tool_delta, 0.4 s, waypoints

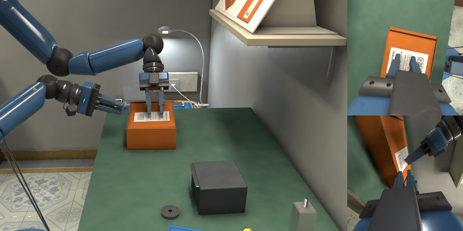R -169 432 1064, 95 31 5, 31 -95 1, 12. L -53 447 1077, 6 85 -53, -100 3 -7, 28. Base. Camera 542, 1 40 92, 100 -1 0

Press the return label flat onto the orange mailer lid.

R445518449500500500500 L497533504500500500500 B500500500
